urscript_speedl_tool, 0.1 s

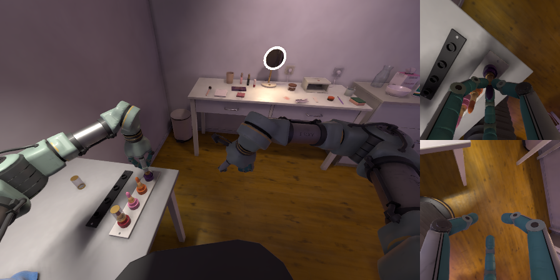R 82 437 392, -12 92 38, 83 -11 54, 49, tips 0 -33 146, 28 16 146, -28 17 146. L -265 497 434, -1 100 1, 52 0 86, 7, tips 0 11 145, 11 -6 145, -10 -6 145. Base. Camera 587, 0 64 77, 100 0 0

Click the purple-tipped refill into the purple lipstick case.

speedl(in_tool([0.000, 0.000, 0.000, 0.00, 0.00, 0.00]), a=5) # right
rq_move(166) # right
set_thumb([0.000, 0.000, 0.000]) # right
set_index([0.000, 0.000, 0.000]) # right
set_middle([0.000, 0.000, 0.000]) # right
speedl(in_tool([-0.002, -0.004, 0.021, 0.00, 0.00, 0.00]), a=5) # left
rq_move(205) # left
set_thumb([0.000, 0.000, 0.000]) # left
set_index([0.000, 0.000, 0.000]) # left
set_middle([0.000, 0.000, 0.000]) # left
set_base([0.000, 0.000, 0.00])
